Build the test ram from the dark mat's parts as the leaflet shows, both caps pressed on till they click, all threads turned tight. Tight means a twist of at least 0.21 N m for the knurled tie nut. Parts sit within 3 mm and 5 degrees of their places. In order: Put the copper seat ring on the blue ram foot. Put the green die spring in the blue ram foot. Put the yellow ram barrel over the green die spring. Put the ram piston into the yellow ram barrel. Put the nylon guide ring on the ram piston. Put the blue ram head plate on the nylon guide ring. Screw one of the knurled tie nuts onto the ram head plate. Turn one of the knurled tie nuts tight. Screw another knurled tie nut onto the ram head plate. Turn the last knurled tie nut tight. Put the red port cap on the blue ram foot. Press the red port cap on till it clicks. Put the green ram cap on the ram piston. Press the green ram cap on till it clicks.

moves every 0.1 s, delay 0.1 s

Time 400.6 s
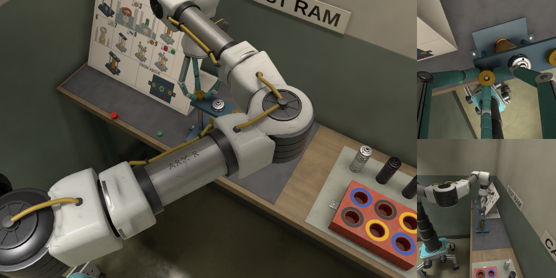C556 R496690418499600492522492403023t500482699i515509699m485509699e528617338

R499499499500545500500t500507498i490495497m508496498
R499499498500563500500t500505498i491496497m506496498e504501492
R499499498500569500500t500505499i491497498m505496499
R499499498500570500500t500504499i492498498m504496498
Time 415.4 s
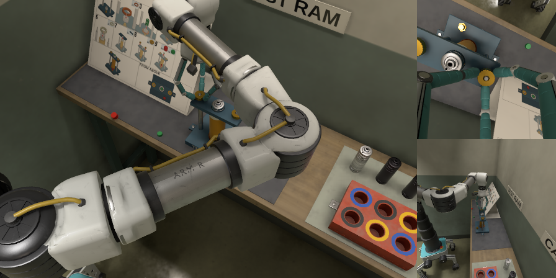C556 R496691418500600500428500569023t500482699i515510699m484507699e531621333

R498499499500573499500t500510497i489494496m513494496
R497499499500573499500t500511497m513493495
R497499499500573499500t500509497
R497499499501573500500i490494497m512493496
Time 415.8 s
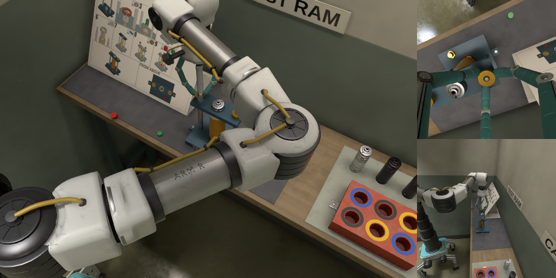C556 R496691418500600499502501600022t500483699i515510699m484507699e530622333

R497499499501573500500t500508498i491494497m512494496
R498499500501573500500
R498499500500573500500
R498499500500573500500
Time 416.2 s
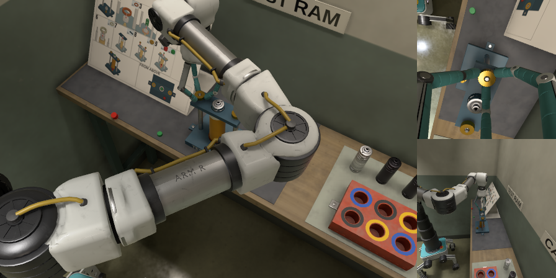C556 R496691418500600500575500566023t500483699i515510699m484508699e530624333

R498499500500573500500t500507498i491495497m511493496
R498499500500573499500t500506498m510494496
R498499500500574499500i492495497
R498499500501566499500t500504499i494496498m507495498
